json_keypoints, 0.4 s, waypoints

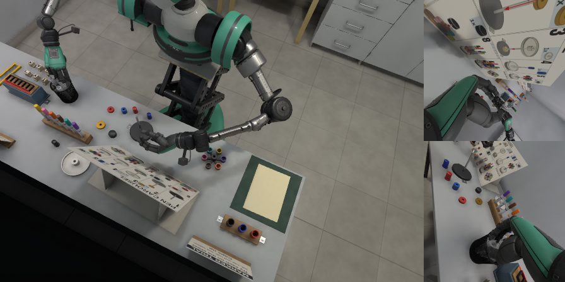R 377 -417 115, 14 -5 -99, 68 73 6, 12, tips 15 34 124, 23 61 125, 6 61 125, -10 40 62, -21 39 56. L 480 76 202, 11 -97 22, -32 18 93, 32, tips 15 -23 124, 23 -70 125, 6 -70 125, -10 -40 66, -21 -39 60. Base. Camera 773 451 1072, -42 -15 -90, -47 88 7
{"right": {"points": [360.9, -411.5, 233.9, 366.7, -428.7, 114.3, 388.2, -405.5, 116.2], "thumb": [14.9, 33.8, 123.9], "index": [23.3, 60.5, 125.1], "middle": [6.0, 60.6, 125.3], "ring": [-9.9, 40.1, 62.5], "little": [-20.8, 39.1, 56.5]}, "left": {"points": [466.2, 191.8, 174.9, 471.4, 80.3, 225.9, 488.1, 71.0, 177.6], "thumb": [15.0, -23.1, 124.4], "index": [23.4, -70.0, 125.4], "middle": [5.8, -70.0, 125.3], "ring": [-9.6, -40.0, 66.2], "little": [-21.4, -38.8, 59.8]}, "base": [0.0, 0.0, 0.000]}

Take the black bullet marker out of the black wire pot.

{"right": {"points": [360.9, -411.4, 263.9, 370.7, -424.4, 144.6, 384.3, -409.7, 145.8], "thumb": [15.9, 44.8, 119.9], "index": [22.3, 54.5, 123.1], "middle": [6.0, 54.6, 122.3], "ring": [-9.9, 40.0, 58.5], "little": [-20.8, 40.1, 52.9]}, "left": {"points": [466.2, 192.6, 175.2, 471.0, 80.9, 226.1, 487.8, 71.7, 177.6], "thumb": [15.2, -22.9, 124.5], "index": [23.4, -69.8, 125.6], "middle": [5.8, -69.7, 124.9], "ring": [-9.7, -40.8, 66.2], "little": [-21.3, -38.8, 59.8]}, "base": [0.0, -0.3, 0.000]}
